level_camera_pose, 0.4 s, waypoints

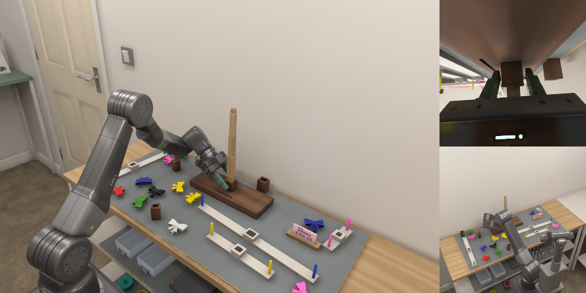R 51 713 1021, 61 62 -50, 63 1 78, 46. Base. Camera 773, 1 48 88, 100 -2 0
R513678505561562450563501578046 B500500500

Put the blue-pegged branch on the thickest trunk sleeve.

R506672509
